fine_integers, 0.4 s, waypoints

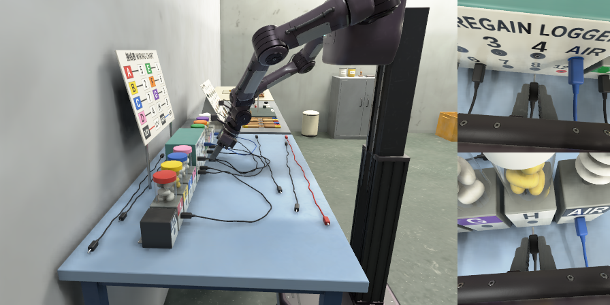R 552 -397 45, 54 0 -84, 0 -100 0, 13. L 549 -42 48, 55 0 -84, 1 -100 0, 13. Base. Camera 407 1150 462, 6 -95 -31, -100 -6 0
55154,-39652,4478,-30109,-17,-8923,1297,54893,-4240,4791,30108,97,8962,1292,0,0,0

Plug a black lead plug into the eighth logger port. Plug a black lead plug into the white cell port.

56033,-39689,4509,-30109,-17,-8921,0,55870,-4208,4871,30130,96,8972,5,-21,-1,-3
